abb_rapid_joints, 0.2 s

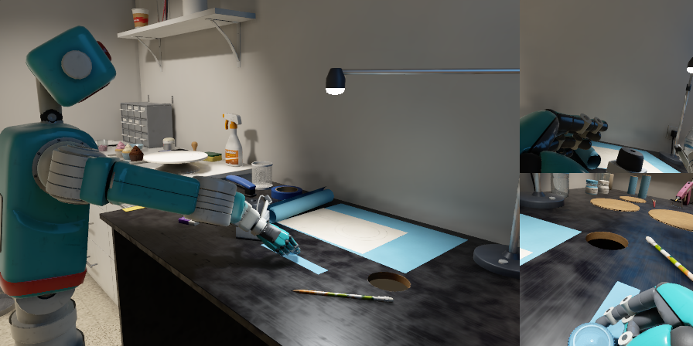R joints 83 35 -100 81 -155 84 -11, 487 -213 24, 69 -1 -72, -1 -100 0, 17, tips 10 11 82, 9 46 83, 4 29 44, -7 27 39, -14 27 35. L joints -46 63 20 138 31 20 86, 269 131 147, 25 -96 -12, -90 -18 -40, 63, tips 10 8 81, 14 -69 82, 3 -70 83, -8 -70 80, -19 -69 68. Torso joints 247. Camera -120 -825 393, 62 75 -22, 77 -64 0
T_ROB_R: MoveAbsJ [82.6,35.2,-100.0,80.8,-155.2,83.6,-11.4], vmax, fine, tool0;
T_ROB_R: g_MoveTo 17.1;
T_ROB_R: Set_thumb [10.4,10.6,82.1];
T_ROB_R: Set_index [9.3,46.4,83.3];
T_ROB_R: Set_middle [4.2,28.8,43.9];
T_ROB_R: Set_ring [-6.6,27.0,39.2];
T_ROB_R: Set_little [-14.4,26.9,35.5];
T_ROB_L: MoveAbsJ [-45.9,62.8,20.1,138.2,31.4,20.4,86.4], vmax, fine, tool0;
T_ROB_L: g_MoveTo 63.4;
T_ROB_L: Set_thumb [9.9,7.6,81.3];
T_ROB_L: Set_index [13.9,-69.4,82.1];
T_ROB_L: Set_middle [2.6,-69.7,82.7];
T_ROB_L: Set_ring [-8.3,-70.2,80.2];
T_ROB_L: Set_little [-18.6,-68.6,67.6];
Set_torso [247.4];

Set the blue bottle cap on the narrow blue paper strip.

T_ROB_R: MoveAbsJ [82.5,34.4,-101.2,80.0,-155.3,83.1,-10.4], vmax, fine, tool0;
T_ROB_R: g_MoveTo 1.8;
T_ROB_R: Set_thumb [10.9,17.8,81.2];
T_ROB_R: Set_index [10.2,38.6,81.8];
T_ROB_R: Set_middle [4.2,28.8,43.8];
T_ROB_R: Set_ring [-6.7,27.2,39.2];
T_ROB_R: Set_little [-14.2,27.0,35.4];
